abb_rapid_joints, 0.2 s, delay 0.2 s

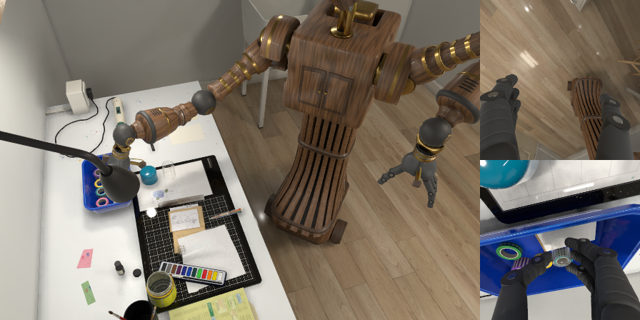R joints 49 30 48 12 -81 -58, 706 -594 52, 27 -23 -93, 78 62 8, 26, tips 0 -21 144, 23 16 146, 0 23 147, -23 15 145. L joints -11 140 121 130 -56 114, 434 370 273, 0 0 -100, 0 -100 0, 126, tips 0 76 145, 23 -74 147, 0 -74 147, -23 -74 147. Torso joints 655. Camera 1333 264 1186, -61 -32 -73, -46 89 0
T_ROB_R: MoveAbsJ [48.8,29.9,48.3,12.5,-80.8,-57.8], vmax, fine, tool0;
T_ROB_R: g_MoveTo 26.4;
T_ROB_R: Set_thumb [0.0,-21.0,144.4];
T_ROB_R: Set_index [23.0,16.4,145.6];
T_ROB_R: Set_middle [0.0,23.2,147.3];
T_ROB_R: Set_ring [-23.0,15.5,145.5];
T_ROB_L: MoveAbsJ [-11.5,139.9,121.3,130.3,-56.0,114.0], vmax, fine, tool0;
T_ROB_L: g_MoveTo 126.1;
T_ROB_L: Set_thumb [0.0,75.8,144.9];
T_ROB_L: Set_index [23.0,-74.1,146.5];
T_ROB_L: Set_middle [0.0,-74.1,146.5];
T_ROB_L: Set_ring [-23.0,-74.1,146.5];
Set_torso [655.4];

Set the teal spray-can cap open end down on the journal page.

T_ROB_R: MoveAbsJ [43.7,33.0,65.6,16.4,-93.4,-55.5], vmax, fine, tool0;
T_ROB_R: g_MoveTo 62.0;
T_ROB_R: Set_thumb [0.0,-43.7,144.4];
T_ROB_R: Set_index [23.0,41.1,146.6];
T_ROB_R: Set_middle [0.0,43.8,146.3];
T_ROB_R: Set_ring [-23.0,41.2,146.5];
T_ROB_L: MoveAbsJ [-11.5,140.0,121.4,130.4,-55.9,113.9], vmax, fine, tool0;
